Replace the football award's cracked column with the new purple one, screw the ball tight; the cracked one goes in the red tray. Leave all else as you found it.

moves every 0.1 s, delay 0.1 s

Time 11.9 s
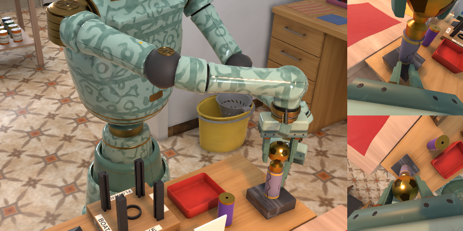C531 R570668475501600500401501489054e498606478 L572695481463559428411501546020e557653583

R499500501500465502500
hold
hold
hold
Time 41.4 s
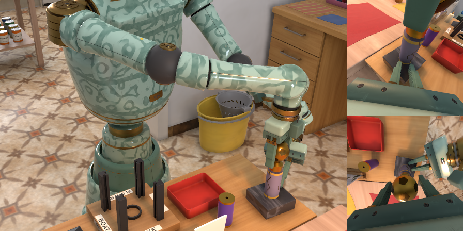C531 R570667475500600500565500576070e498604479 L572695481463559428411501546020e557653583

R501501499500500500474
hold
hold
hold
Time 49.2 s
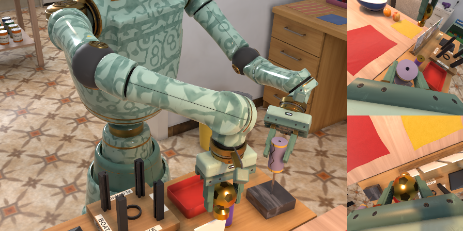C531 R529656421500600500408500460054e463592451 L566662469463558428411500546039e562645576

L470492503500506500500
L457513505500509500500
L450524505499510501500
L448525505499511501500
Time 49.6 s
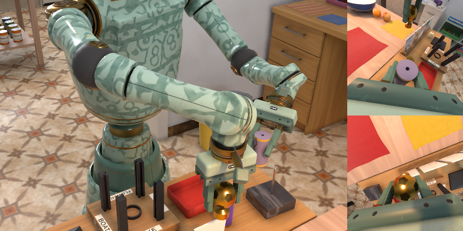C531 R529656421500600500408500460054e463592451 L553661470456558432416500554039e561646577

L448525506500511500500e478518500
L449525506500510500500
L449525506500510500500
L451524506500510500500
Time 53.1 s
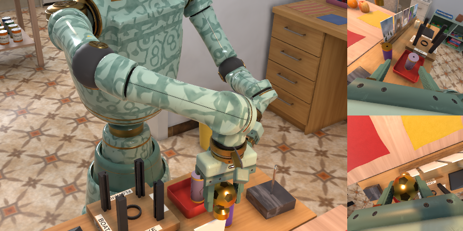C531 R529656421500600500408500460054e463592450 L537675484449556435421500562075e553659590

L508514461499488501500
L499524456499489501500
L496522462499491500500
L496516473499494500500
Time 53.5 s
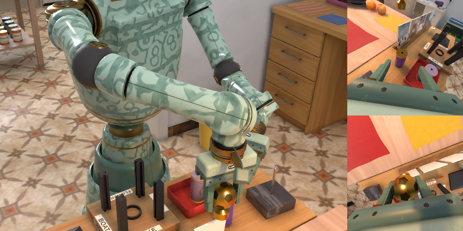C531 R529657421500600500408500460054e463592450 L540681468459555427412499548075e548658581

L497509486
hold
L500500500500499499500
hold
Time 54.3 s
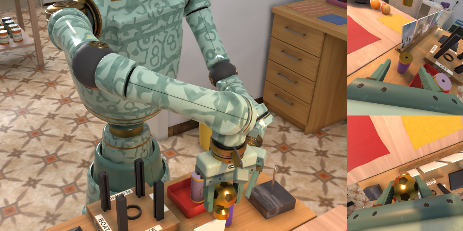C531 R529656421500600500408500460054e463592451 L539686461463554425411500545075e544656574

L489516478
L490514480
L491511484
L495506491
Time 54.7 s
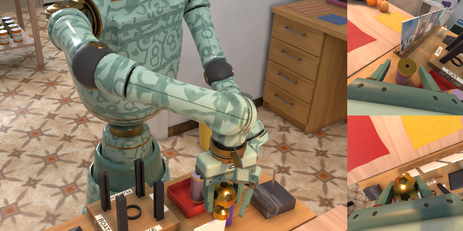C531 R529656421500600500408500460054e463592450 L535692452462554425411500545075e539651564

hold
hold
L500499500500500500460
L500500500500500500460
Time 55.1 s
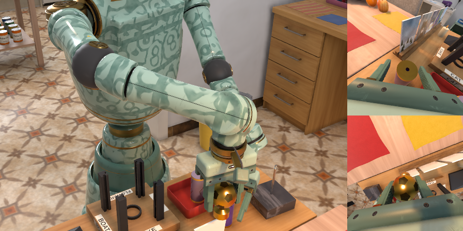C531 R529656421500600500408500460054e463592451 L534693450463554425411500545070e537648561

L500499500500500500474
L500500501
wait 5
L499501501
hold
hold
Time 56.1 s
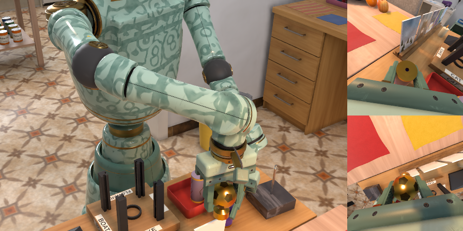C531 R529656421500600500408500460054e463592451 L534693450463554425411500545037e537648561

L500487502
L503473503
L509459505
L517453510
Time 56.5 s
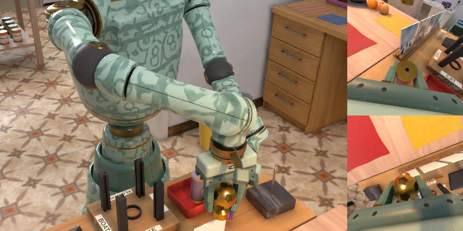C531 R529657421500600500408500460054e463592451 L535686451463555425410500544037e539649563

L524453514
L530457517
L533459519499502500500
L534460519
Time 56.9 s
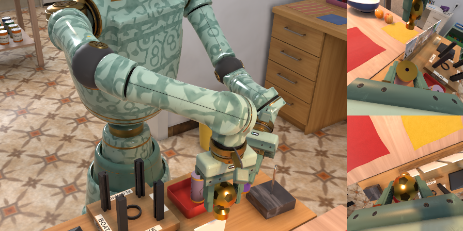C531 R529656421500600500408500460054e463592451 L546668457463555425410500544037e548649568

L536464520
L537470521
L533485519
L526500515
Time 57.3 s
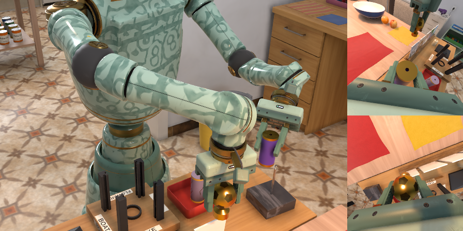C531 R529656421500600500408500460054e463592450 L561655466462554425411500545037e559645573

L515510508
L506512503
L501508501
L500503501
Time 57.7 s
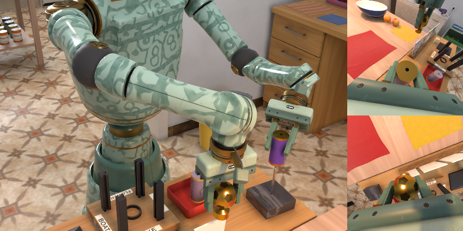C531 R529657421500600500408500460054e463592450 L566659469462554425411500546037e561645576

hold
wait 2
L499500500
L499501499
L499502499
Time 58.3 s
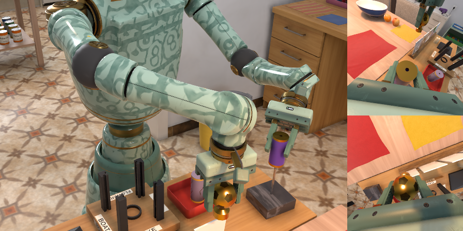C531 R529656421500600500408500460054e463592451 L566659469462554425411500546037e561646576

L500502500
L500503501
L500503501
L499502500
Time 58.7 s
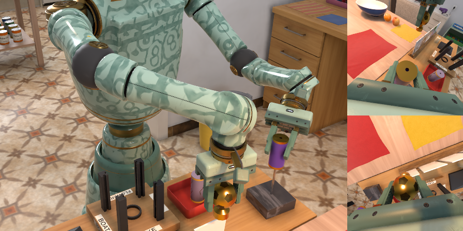C531 R529656421500600500408500460054e463592451 L567661469462554425411500546037e560646576

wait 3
L500499501
hold
L500498501
hold
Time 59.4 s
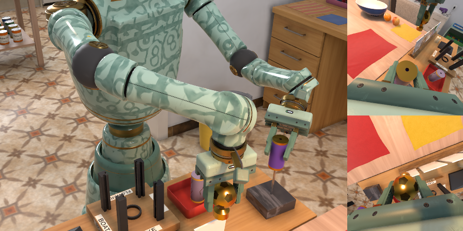C531 R529656421500600500408500460054e463592451 L566661468462554425411500546037e560646576

hold
hold
L497502502498500496500
L495505503497500493500
L496506502497500495500
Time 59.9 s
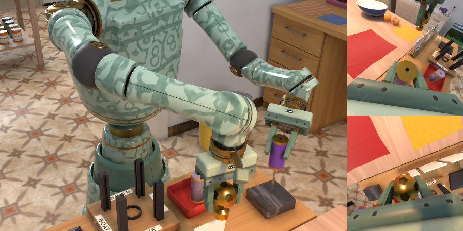C531 R529657421500600500408500460054e463592451 L566661469463554425411502546037e560647576

L497505501
L499503501
L501501502502500502500
L502501501503500505500
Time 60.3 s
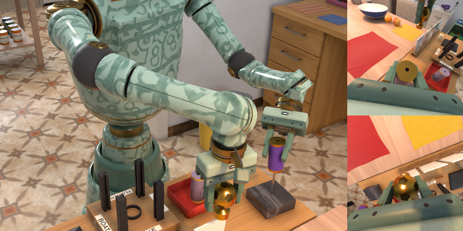C531 R529657421500600500408500460054e463592450 L566663469466554423411508545037e559649578

L503502499504500506500
L502501500503500505500
hold
hold
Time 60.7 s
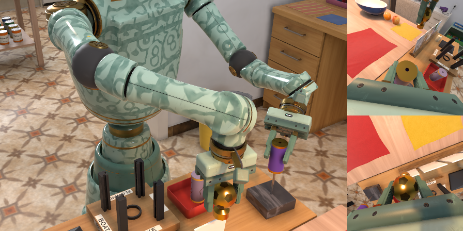C531 R529657421500600500408500460054e463592451 L567664468462554425411500546037e560647576

hold
L500510501
L500521501
L500528501
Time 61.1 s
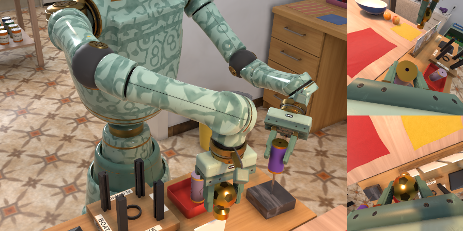C531 R529656421500600500408500460054e463592451 L567665468461554425411500546037e559647576

L500531501
L500530501
L500527501
L500521501
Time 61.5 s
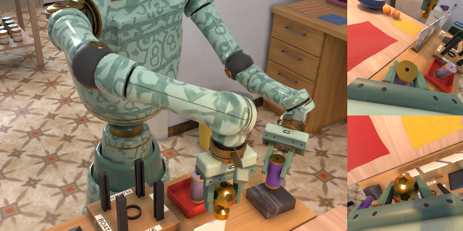C531 R529656421500600500408500460054e463592451 L566678468461554425411499546037e556649575

L500514502
L500507502
hold
hold
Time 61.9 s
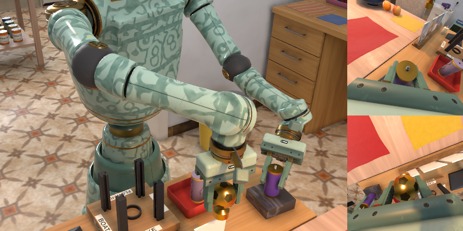C531 R529657421500600500408500460054e463592450 L566685469461554425411500546037e554650574

hold
L500499501500500500538
hold
hold
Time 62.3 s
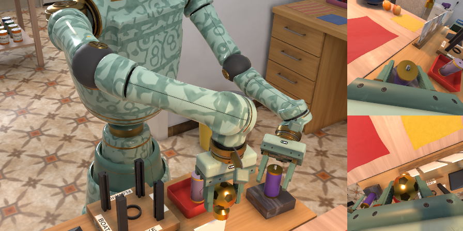C531 R529657421500600500408500460054e463592451 L566685469461554425411500546072e554650574

hold
R504499506 L502499506
R512500516500498500500 L508499516501500499500
R521500528499496500500 L514501527502500499500
R528500536499496500500 L517503534502500499500
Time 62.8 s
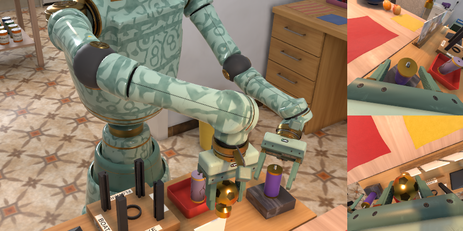C531 R531657424500600500409500459054e465592451 L568685472462555425411500546075e555651577

R531501541500495500500 L513509529503500498460
R532501543501495500500 L505517514505501498460
R532501542500495500500 L499520502505501498463
R532501542500495500500 L498517499
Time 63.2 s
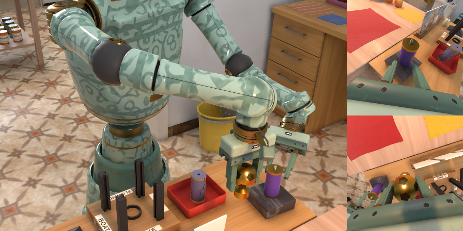C531 R544657440500600500412500453054e474592456 L573689482463559428411500546035e558654585

R532501543500495499500 L498514500
R533501543500495499500 L499513501
R532501541500495500500 L500510500
R532501541500495500500
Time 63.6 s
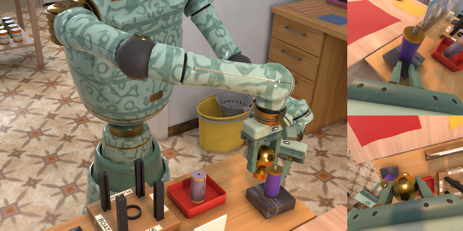C531 R557658458500600500416500446054e486593464 L573695482463561429411500546020e557654583

R528504535500496500500
R521508525500497499500
R512511514500498499500
R505513505
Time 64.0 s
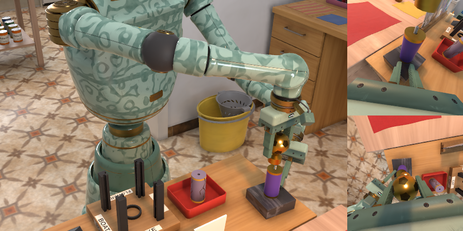C531 R569660473500600500419500441054e497595476 L573695482463560429411500546020e556654583

R502511501
R501505500
hold
hold
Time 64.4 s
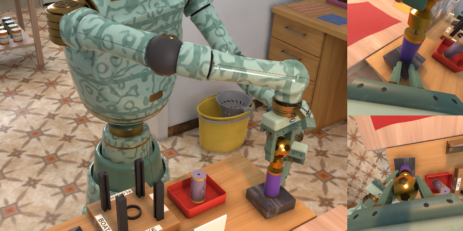C531 R570664475500600500419500441054e498598478 L573695481463560429411500546020e556654583

hold
R500500499
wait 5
R501500499
hold
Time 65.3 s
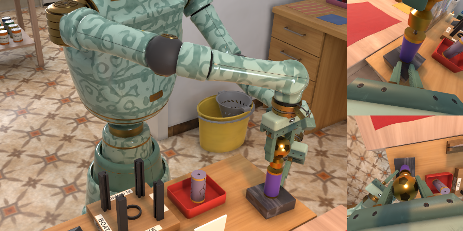C531 R570664475500600500419500441054e498598478 L573695481463560429411500546020e556654583

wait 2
L499509502
R499500501 L499510502
R499501501
R500503500
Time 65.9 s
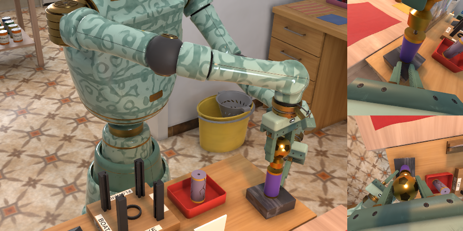C531 R570665475500600500420500441054e498598478 L573695481463559428411501546020e556654583

R501504499
R501504500
R500503500
hold
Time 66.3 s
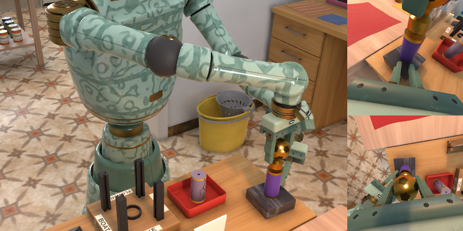C531 R570666475500600500419500441054e498599478 L573695481463559428411500546020e556654583

hold
R501503499
R501505499500504500500
R501505499500523500500
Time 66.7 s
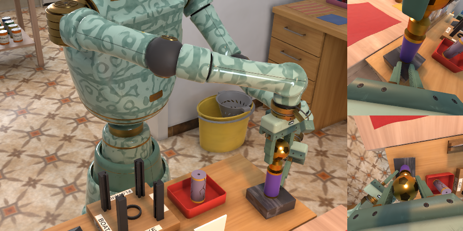C531 R570667475500600500419500441054e498599478 L573695481463559428411500546020e556654583

R501503499500544500500
R501503499500555500500
R501503500500557500500
R501503500500558500500
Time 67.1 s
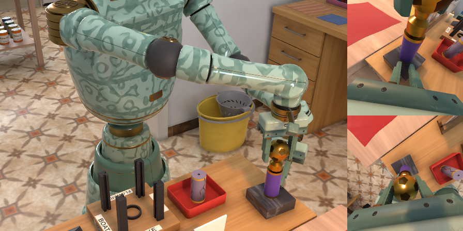C531 R570667475500600500401500489054e499600479 L573695482463559428411501546020e556654583

R501503500500558500500
R501503500500558500500
R501503500499557499500e498507498
R501503500499557499500
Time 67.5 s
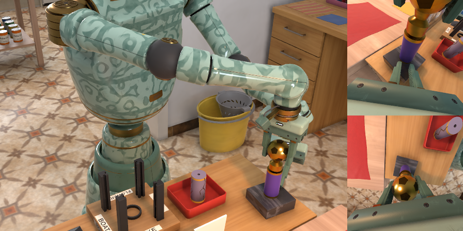C531 R570667475500600500426500567054e499601479 L573695482463559428411501546020e556654583

R501503500499558499500
R501503500499558499500
R501503500499558500500
R501503500499558500500
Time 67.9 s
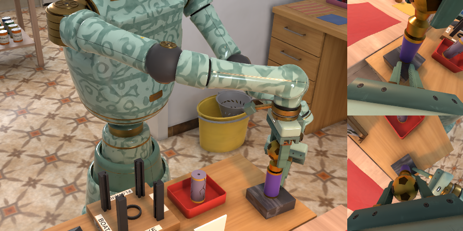C531 R570667475500600501499499600054e498603479 L573695481463559428411500546020e556654583

R501503500499557500500
R501503500499557500500
R501503500499558500500
R501503500499558500500
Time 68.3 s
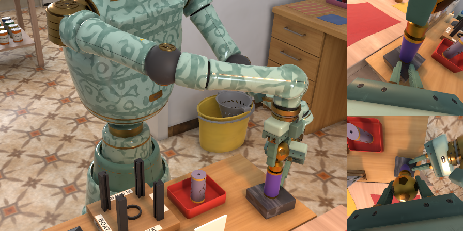C531 R570667475501600500574499568054e498604478 L573695481463559428411501546020e556654583

R501503500500558500500
R501502500500558500500
R501502500500557500500e500509502
R501502500500557500500
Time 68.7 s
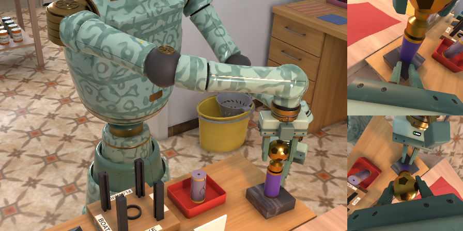C531 R570667475500600500600500490054e498606479 L573695482463559428411500546020e556654583

R501502500500558500500
R501502500500558499500
R501502500500558499500
R502502500500558499500
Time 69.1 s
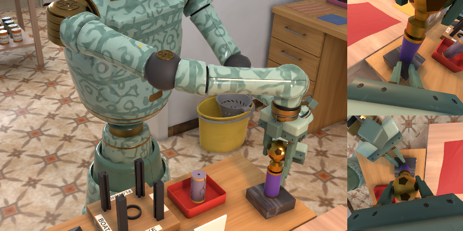C531 R570667475500600500560500420054e498608479 L573695481463559428411500546020e556654583

R502502500499554499500
R502502500499534500500
R501502500499513500500
hold
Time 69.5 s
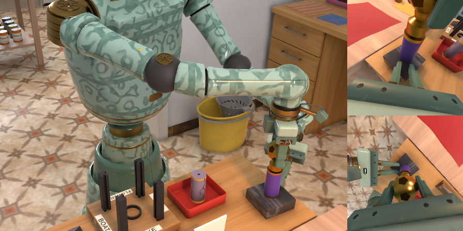C531 R570667475500600500494500400054e498610480 L573695481463559428411500546020e556654583

hold
hold
R501502500499500500516
hold
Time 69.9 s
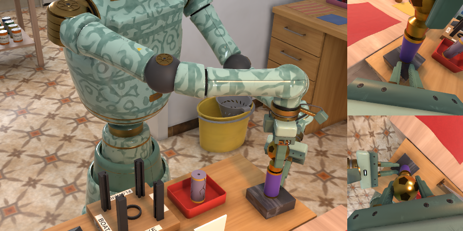C531 R570667475500600500492500400055e497610479 L573695481463559428411500546020e556654583

hold
hold
R501500499500488500500
R501500499500466500500
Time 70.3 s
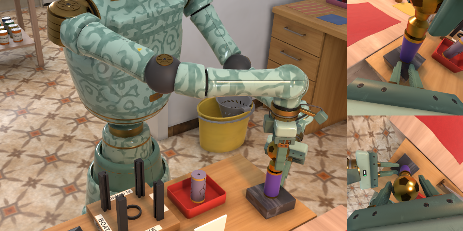C531 R570668475500600500493500400070e497610479 L573695481463559428411500546020e556654583

R501499500500449501500
R500499500500443501500
R501499499500443501500
R500500499501443501500
